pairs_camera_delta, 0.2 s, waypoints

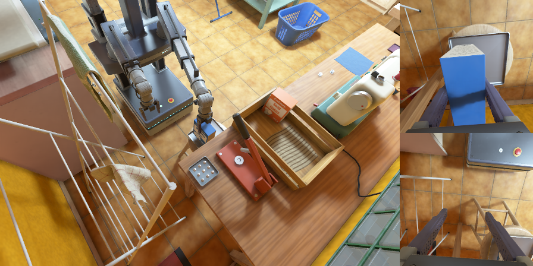R -281 -106 1137, -7 44 90, 79 -53 32, 80. L 26 -28 1119, 1 53 85, 78 -53 32, 58. Camera 1613, 6 -44 -89

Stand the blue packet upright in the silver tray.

R: position x=-1 y=+5 z=+10 | L: position x=+0 y=+5 z=+10 rotation rx=-0.1 ry=+0.2 rz=+0.0 grip=-8
